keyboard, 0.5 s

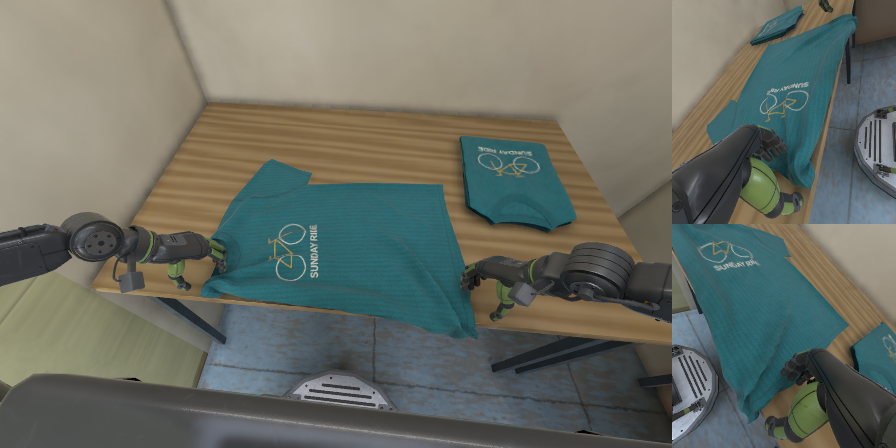R 300 559 205, -2 96 -26, -37 23 90, 60, tips 15 9 124, 21 84 125, 4 84 125, -12 85 122, -28 87 109. L -290 562 261, -2 99 -14, -76 -10 -64, 60, tips 15 -9 124, 21 -84 125, 4 -84 125, -12 -85 122, -28 -87 109. Base. Head 6 54. Camera 627, 0 81 58, 100 0 0

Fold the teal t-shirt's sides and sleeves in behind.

R> d8 r37 w14 i3 e3 l1 L> a9 r38 w17 i1 q6 j1
